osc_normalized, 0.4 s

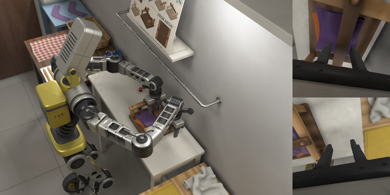R 428 -357 162, 0 0 -100, -2 -100 0, 46. L 447 -144 112, 0 0 -100, 100 -1 0, 46. Base. Camera -246 -1232 1485, 36 61 -70, 87 -49 1

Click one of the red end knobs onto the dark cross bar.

[0.000, 0.000, 0.000, 0.000, 0.000, 0.000, 0.16, 0.001, 0.001, 0.152, 0.000, 0.000, 0.000, 0.16, 0.000, 0.000, 0.000]
